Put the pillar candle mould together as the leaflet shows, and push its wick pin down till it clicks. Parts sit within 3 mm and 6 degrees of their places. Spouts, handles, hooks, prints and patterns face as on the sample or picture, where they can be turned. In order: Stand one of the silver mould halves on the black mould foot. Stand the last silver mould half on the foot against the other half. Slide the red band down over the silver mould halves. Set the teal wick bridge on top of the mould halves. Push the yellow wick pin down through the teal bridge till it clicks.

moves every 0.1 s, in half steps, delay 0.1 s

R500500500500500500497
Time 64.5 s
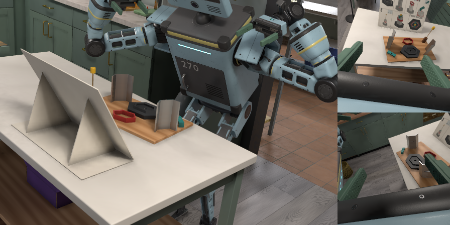C523 R473579685555532423418501442110e425634750 L579580622424538447441496581110e665617628

R499504496502504499500 L495508491
R499508488506510498491 L489522476502500499494
R497516476510520497500 L480536460501502498500
R495522468513528496494 L474548445501502498497
R494528464515532494500 L470556440501500498500
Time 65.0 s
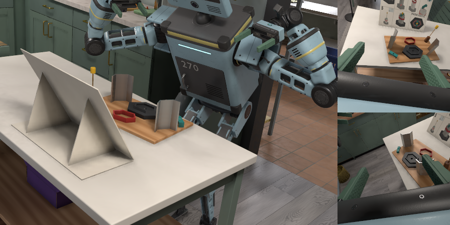C523 R472582682547535419413506452095e424632751 L575585615424539448442497581101e663622627

R494528464515534494494 L470558440501500498496
R495528466517534495500 L470556440501500496500
R495528466517534495494 L472556439501500496492
R493528467517534493500 L468556440501502496500
R495528466517534493494 L463554442503502495491
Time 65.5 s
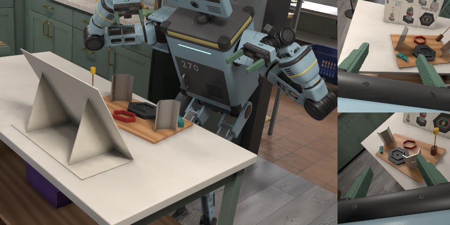C523 R470589672522547414403516484083e423626750 L567601598426543449442497582089e659635627

R496526470513530496500 L460544453504502493500
R495520476512524497500 L462532467504504491500
R496518480512522497500 L462526475504504491500
R497516482510520497494 L464522477504504491491e499452484
R498514484508518498500 L467518480506502490500e471484471
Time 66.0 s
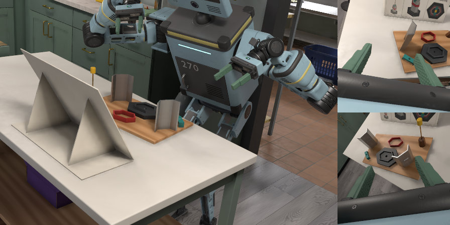C523 R469596665503557418403521511071e424620742 L556612587428551453445499583073e660628625

R496514487508516498500 L465512487506504490500e443520460
R498514486508514498500 L462510490506504490500e430534458
R498514486508516498494e504482484 L462512490505504488492e431526461
R496518480512522497500e501464489 L452512491508506483500e417514457
R495522474513530494496e504450484 L436512493510508478490
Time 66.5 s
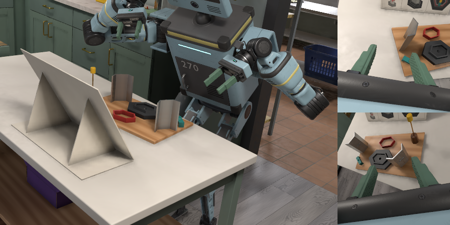C523 R469600660491563423407522528065e425617736 L546616584432561459448500585063e645631615

R496528470515532494500e509444479 L424512497512510476500
R496530470517532495497e513442473 L424510497511510474489
R496528472517534495500e515440473 L427510498511510474500
R496526472515534494496 L427510498513510473493
R496528472515534494500e523446471 L424512497513510473500e443482491
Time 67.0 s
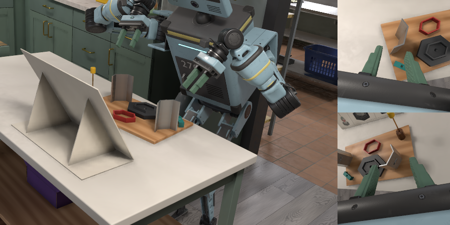C523 R467607652473575439422520559054e428601730 L526619583446580473457501590036e615628605

R496530472517534495495e524434476 L424516497511510474493
R497526474517534495500e531440470 L441518498508506477500
R499528473517532493495e532452468 L459526501506504486500
R501528473515534494500e538454464 L481520499505502495500
R501530473515534496492e539468460 L495508497
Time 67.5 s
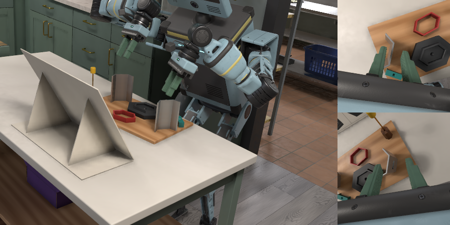C523 R467615644462585463446513583044e436587721 L510625582461591485463500593028e593620603

R501530475515534496500e542474457
R499532475515532494492e542482457 L500502500
R501530481513526494500e531498464
R501530489510518497500e519512472 L500500500
R500518494504510499500e510508485
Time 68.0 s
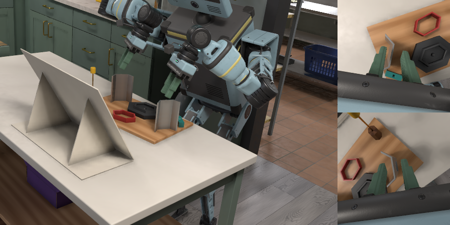C523 R467624638459590487472502596028e446581710 L510626582461591485463500593028e593620603

R499508498
hold
hold
R501516498500498500497 L500520500499500498497
R503534497502498499492 L502540499
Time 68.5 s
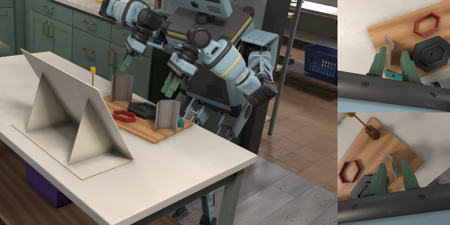C523 R467626638459590488475501597028e447582708 L510626582461591485463500593028e592620603

R501544498 L502546499500500500494
R501542498 L501542498500500500493
R500530500 L502530499
R500518500 L500518500
L500508500
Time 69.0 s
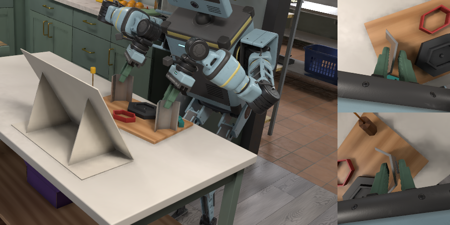C523 R467636637459591489474500597020e447587707 L510636582462591485463500593018e595626604

R500502500500500500497
hold
R500500500500500500482 L500500500500500500482
hold
hold
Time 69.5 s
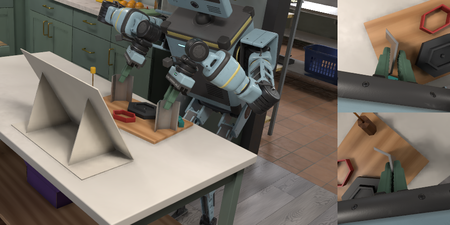C523 R467636637459591489474500597003e446588707 L510637582462591485463500593008e596627604

hold
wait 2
R499486498500494500500 L501482502500504500500
R501472496500484500500 L505462509500510500500
R506470490499474498500 L520452528500520500500
R508480485500468500500 L537452543500528500500e538472493
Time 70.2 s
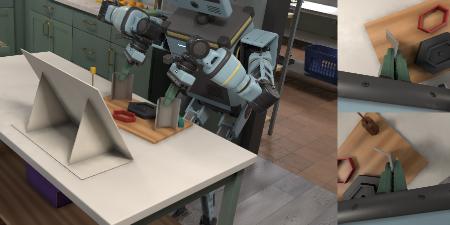C523 R467633636460591487469500595003e446586707 L511633582462591486466500594003e595624604

R509486481498466501500 L543464548500528500500e552470493
R512490478498464501500 L540478547500526500500e545476496
R510492478500462500500 L529488535502520499500e537482498
R509494479500464500500 L519490522502512499500e527482499
R510494478500464500500 L510496512e515494500
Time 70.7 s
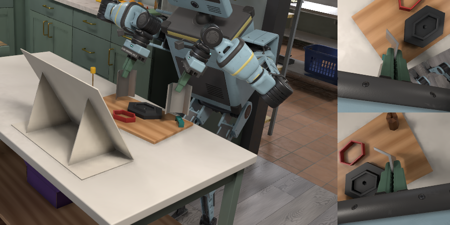C523 R470629631466590474440501580003e445586709 L520624594459591495489500599003e606618602

R512496478500464500500 L503498503500502500500
R510494478500464500500
R510496478500464500500
R511496480500464500500
R513496480500462500500
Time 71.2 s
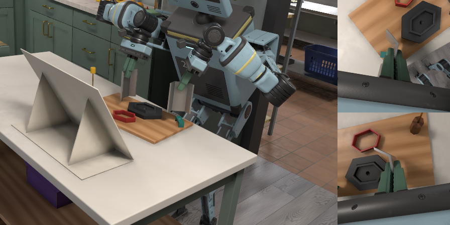C523 R473628625477590464416500555003e444587709 L522624595459591497492500600003e607617602

R513496480500462500500
R513496480500464500500
R513496480499464498500
R511496480500464500500
R512496482500464500500
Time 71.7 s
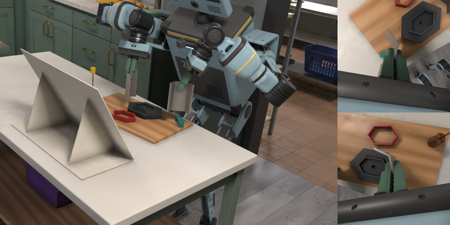C523 R476627620491590458402501522003e443590709 L522624595459591497492500600003e607617602

R513496482498464501500
R513496482498464501500
R514498484500464500500
R514498484500462500500
R514498484500462500500
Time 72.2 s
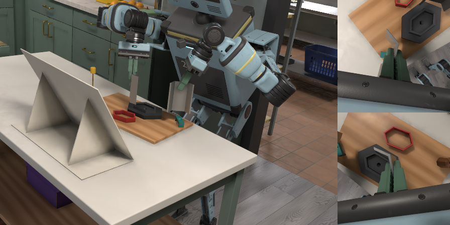C523 R480626615506590457401500487003e445594706 L522624595459591497492500600003e607617602

R517498485500464500500
R517500487500464500500
R518500489500464500500
R516500491500464500500
R519502493500464500500
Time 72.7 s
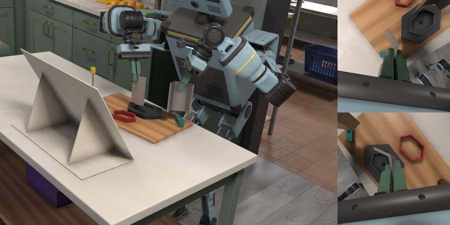C523 R484626611520590462411500454003e448597702 L522624595459591497492500600003e607617602

R521504494500464500500
R524506495500464500500
R522506498500466500500
R519506501500472500500
R516506504500480500500
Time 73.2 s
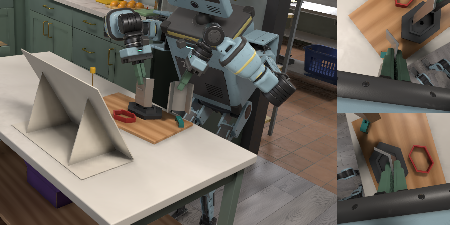C523 R490627609532590470432500427003e453599697 L522624595459591497492500600003e607617602

R509504502500490500500
hold
hold
R498504501
R497510503
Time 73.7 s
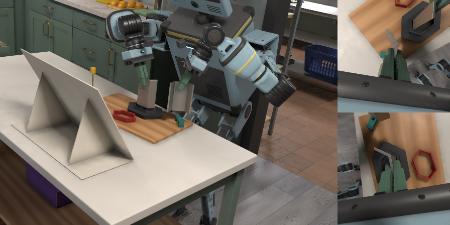C523 R492628609534590474439500420003e455600696 L522624595459591497492500600003e607617602

R497516503
R498518501
R499514498
R499510498500500500514 L500500500
R500506500
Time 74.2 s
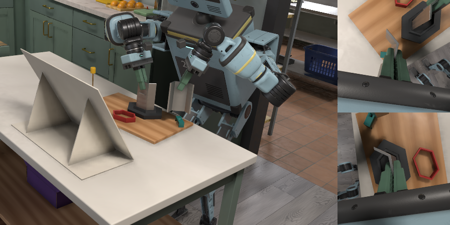C523 R491632610534590474439500421003e454602696 L522624595459591497492500600003e607617602

hold
hold
hold
hold
R500480500500506500500
R498460499502512499504 L499500502
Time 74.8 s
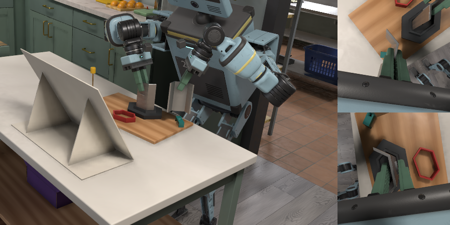C523 R491632610534590473439500421017e453602696 L521624595459591497492500600003e607617602

R490444501502522499500 L498500513500506500500
R480442502502530499503 L495500526500514500500
R468450503502534501500 L490500544500522500500
R460464505502536501500 L485500556500528500500
R456474506502536499500 L480502560500532500500
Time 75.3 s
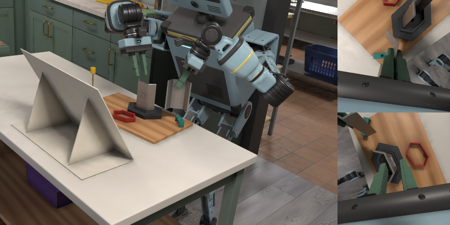C523 R486618610527591468421501439024e453594698 L520624603459591502505500600003e606618602

R454482507502536499504 L473502558500532500500
R452486505502534499500 L466502549502532499500
R450488506502534499500e487482518 L461500540502534499500
R448490508502536501500e487480520 L452500530501534502500
R449490510502536501503 L446502524501532502500
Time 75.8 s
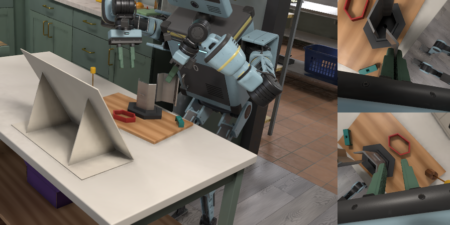C523 R473614612515591462405503469028e449590703 L511625616462591515536499593003e596618603

R448494508502534501500 L442504516500532500500
R446496509502534499500 L443508512500530500500
R448498508502534499500 L459516508500522500500
R448496508502536501505 L476520505499514502500
R449496510502536501500 L492512502
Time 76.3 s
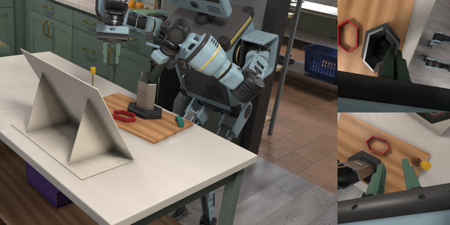C523 R458613614502592462400503502036e446587707 L497627620468591525559499581003e581618606

R451498510502534501503
R449502510502534499500 L499500498
R453504509502532499504
R465510508502526501500 L500500500
R481514505501516502500
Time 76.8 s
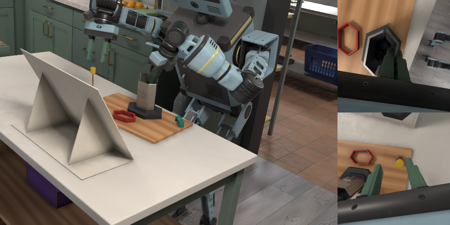C523 R445613617491593465406503533043e445585709 L496629620467591525560500580003e580619606

R492512502500508500500
hold
hold
R500500500
L500500500
L497506497499500498500
